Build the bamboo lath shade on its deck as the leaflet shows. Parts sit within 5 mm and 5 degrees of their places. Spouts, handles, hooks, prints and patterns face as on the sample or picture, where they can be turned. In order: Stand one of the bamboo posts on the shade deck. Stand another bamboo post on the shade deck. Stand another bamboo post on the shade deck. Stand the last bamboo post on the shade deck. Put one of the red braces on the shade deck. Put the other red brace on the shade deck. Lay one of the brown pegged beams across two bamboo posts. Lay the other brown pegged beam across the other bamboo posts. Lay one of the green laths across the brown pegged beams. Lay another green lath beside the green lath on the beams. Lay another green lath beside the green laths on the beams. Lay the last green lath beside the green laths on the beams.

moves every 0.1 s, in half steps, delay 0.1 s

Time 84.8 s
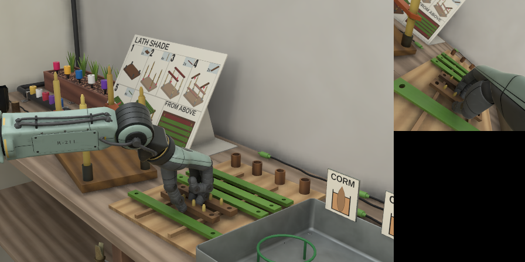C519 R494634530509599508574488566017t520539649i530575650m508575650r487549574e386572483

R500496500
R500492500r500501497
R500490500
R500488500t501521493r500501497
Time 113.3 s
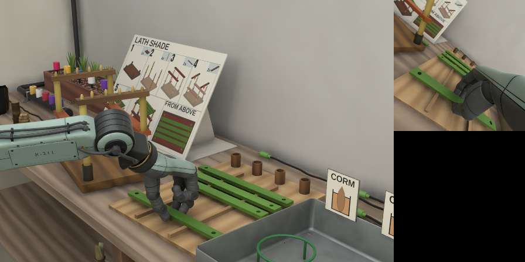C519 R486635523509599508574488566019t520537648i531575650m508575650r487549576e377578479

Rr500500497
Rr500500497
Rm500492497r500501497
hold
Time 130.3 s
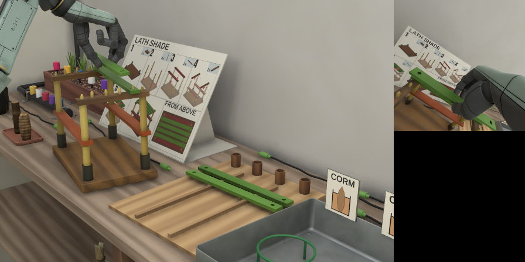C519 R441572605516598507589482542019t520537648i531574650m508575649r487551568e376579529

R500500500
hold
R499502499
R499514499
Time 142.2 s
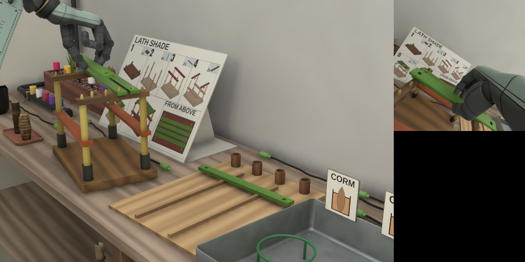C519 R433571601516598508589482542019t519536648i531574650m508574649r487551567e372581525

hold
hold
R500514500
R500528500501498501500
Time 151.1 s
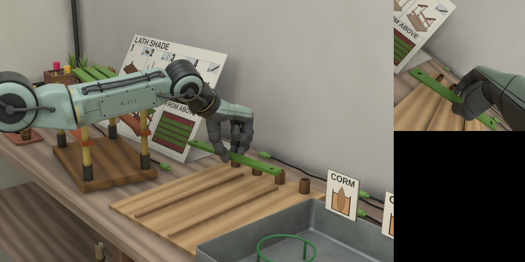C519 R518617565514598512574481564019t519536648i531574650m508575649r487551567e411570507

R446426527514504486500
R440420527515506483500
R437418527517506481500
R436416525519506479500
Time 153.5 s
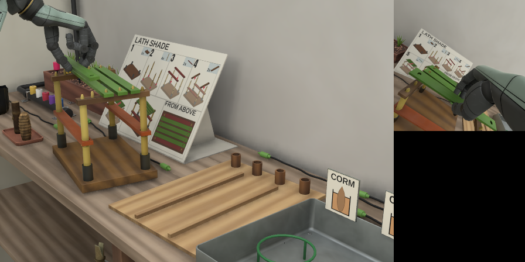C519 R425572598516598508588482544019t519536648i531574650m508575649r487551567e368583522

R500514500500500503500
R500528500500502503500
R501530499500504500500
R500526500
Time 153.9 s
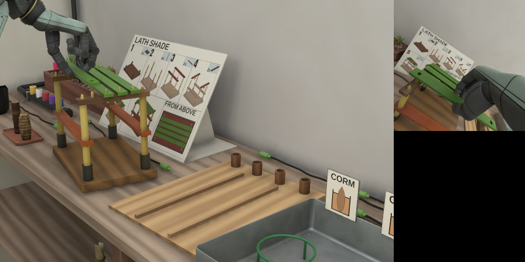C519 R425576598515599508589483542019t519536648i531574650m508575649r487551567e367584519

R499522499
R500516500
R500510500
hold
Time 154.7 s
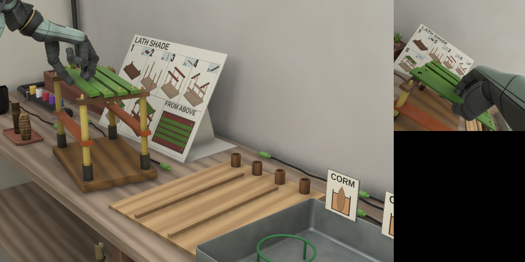C519 R425580598523597510587474541021t519535648i531575650m508575650r487551567e363587513

hold
R500500500501500499500t500500499i500501500m500501500
Rt500499500i500501500m500501500
Rt500496500i500505500m500505500
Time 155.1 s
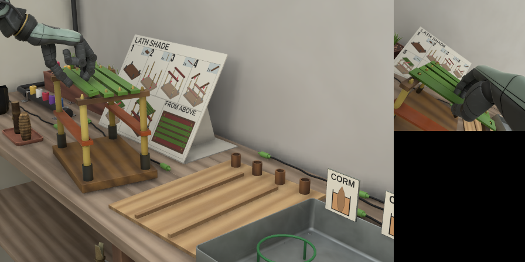C519 R425580598526596512587471541024t519533648i531576650m508576650r487551567e362587511

Rt500496500
Rt500498500i500505500m500504500r500498505
Ri500502500r500499506
R500500500r500499506
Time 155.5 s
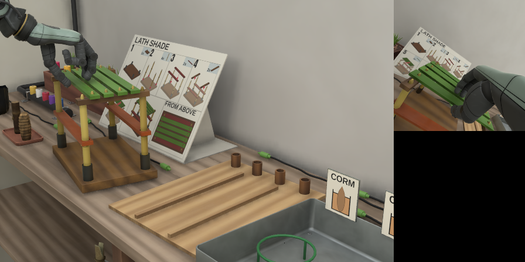C519 R425580598526596512587471541032t519530648i531582650m508581650r487550572e362587511

Rr500499507
hold
Rr500499504
hold
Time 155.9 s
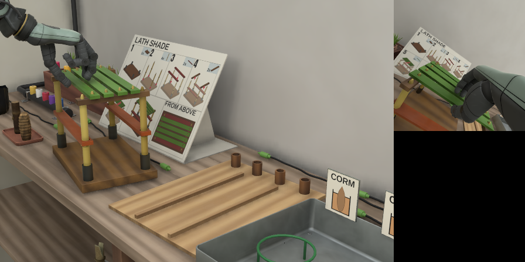C519 R424580598526596512587471541032t519531648i531582650m509582650r487549578e362587511

R500486500t500496501i500504500m500504500r500500501
R499464499t500493501i500507500m500508500
R493442493503500494500t500490500i500510500m500510500
R483428480507500485500t500489500i500510500m500510500
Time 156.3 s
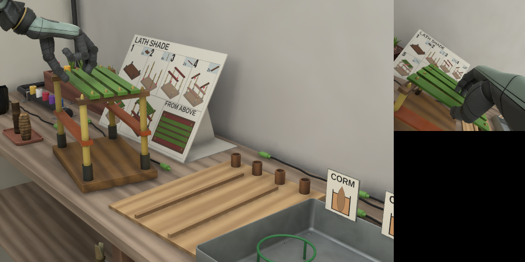C519 R424575597527596513586470541042t519526649i531587650m509587650r487549579e363587513

R478426468510500476500i500507500
R475434466512500475500
R479448470510500479500
R486464480506500483500
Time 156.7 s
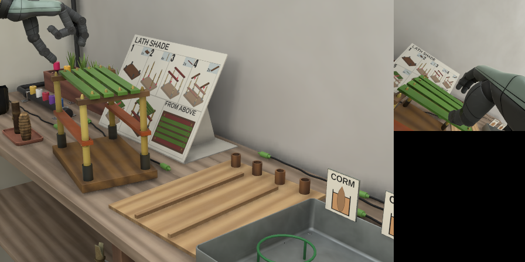C519 R420559591542588520580453538060t519517649i531595650m509595650r487549579e360588511

R492480489503500489500
hold
hold
hold
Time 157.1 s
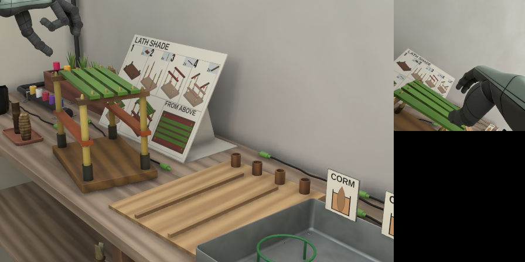C519 R419555589548585522577447537060t519516649i531595650m509595650r487549579e358588507

hold
hold
hold
hold
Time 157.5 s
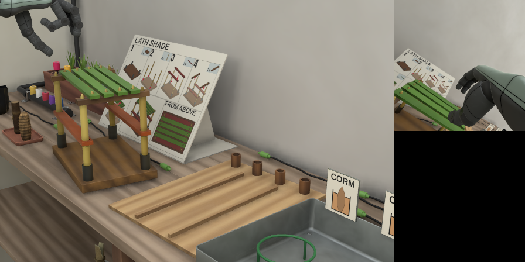C519 R419555589548585522577447537060t519516649i531595650m509595650r487549579e358588507

hold
hold
hold
hold
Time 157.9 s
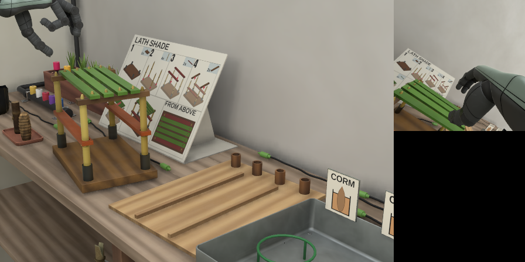C519 R419555589548585522577447537060t519516649i531595650m509595650r487549579e358588507

done
